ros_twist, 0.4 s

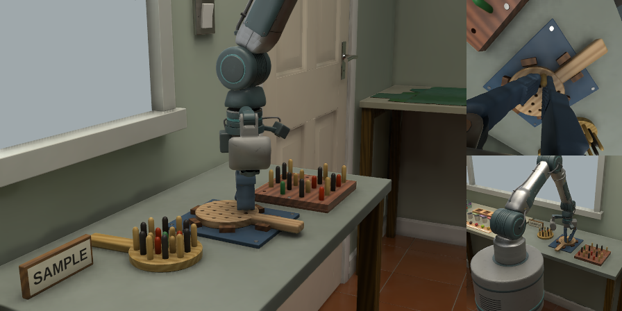R 596 -84 860, 0 0 -100, -44 90 0, 8. Base. Camera 235 839 1200, 37 -90 -25, -93 -38 -2

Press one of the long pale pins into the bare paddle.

twist: {linear: {x: 0.000, y: 0.002, z: 0.004}, angular: {x: -0.01, y: 0.01, z: 0.00}}
gripper: {position: 0.023}
cmd_vel: {linear: {x: 0.000, y: 0.000}, angular: {z: 0.000}}
